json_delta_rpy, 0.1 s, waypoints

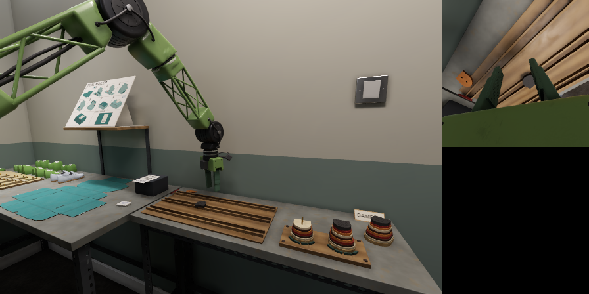R 910 119 64, 3 -2 -100, -12 -99 1, 52. Base. Camera 408 -524 357, 65 75 -14, 76 -65 -2

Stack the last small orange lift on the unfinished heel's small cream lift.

{"arm": {"position": {"x": -7.8, "y": 123.3, "z": -7.1}, "rotation": {"roll": -0.2, "pitch": 0.0, "yaw": 18.6}}, "base": {"forward": 0.0, "left": -0.1, "turn_left": 0.0}}
